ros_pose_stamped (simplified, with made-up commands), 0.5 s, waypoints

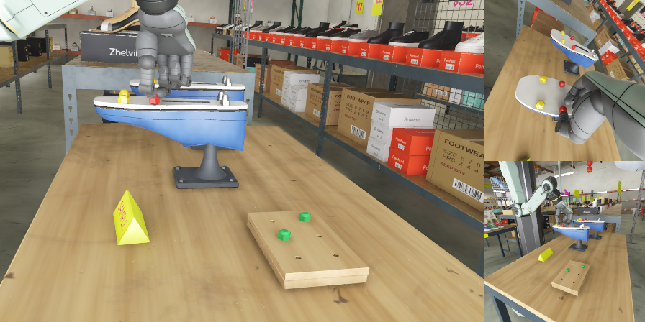R 211 395 165, 9 -11 -99, -66 74 -14, 8, tips 22 37 128, 24 76 131, 8 52 89, -13 48 80. Base. Camera 932 64 297, -77 56 -29, 57 82 6
pose: {position: {x: 0.2109, y: 0.3947, z: 0.1647}, orientation: {x: -0.358, y: 0.931, z: -0.066, w: 0.022}}
gripper: {position: 0.0077}
thumb: {thumb_x: 0.0223, thumb_y: 0.0374, thumb_z: 0.1282}
index: {index_x: 0.0236, index_y: 0.0761, index_z: 0.1307}
middle: {middle_x: 0.0080, middle_y: 0.0524, middle_z: 0.0892}
ring: {ring_x: -0.0134, ring_y: 0.0482, ring_z: 0.0796}
base: {forward: 0.0000, left: 0.0000, turn_left: 0.000}

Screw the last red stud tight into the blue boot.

pose: {position: {x: 0.2106, y: 0.3937, z: 0.1622}, orientation: {x: -0.350, y: 0.934, z: -0.068, w: 0.027}}
gripper: {position: 0.0014}
thumb: {thumb_x: 0.0223, thumb_y: 0.0414, thumb_z: 0.1292}
index: {index_x: 0.0246, index_y: 0.0711, index_z: 0.1307}
middle: {middle_x: 0.0080, middle_y: 0.0522, middle_z: 0.0889}
ring: {ring_x: -0.0135, ring_y: 0.0481, ring_z: 0.0798}
